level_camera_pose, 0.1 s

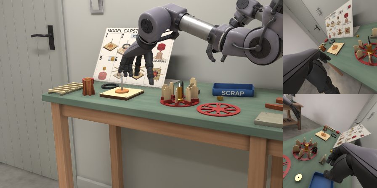R 302 222 1374, -8 98 -20, -90 2 44, 22, tips 15 29 124, 22 66 125, 5 66 125, -11 40 66, -27 37 59. L -5 237 1127, 0 100 9, 50 8 -86, 96, tips 15 12 123, 26 -105 124, 5 -106 125, -16 -106 122, -40 -102 103. Base. Camera 1190, -1 25 97, 100 3 0
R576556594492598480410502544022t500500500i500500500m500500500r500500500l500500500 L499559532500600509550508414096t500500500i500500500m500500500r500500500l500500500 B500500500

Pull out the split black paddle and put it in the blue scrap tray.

R562557590488593466408502539014t500507498i500495499m500495499r500500499l500500499 L506559538502599516526515405096
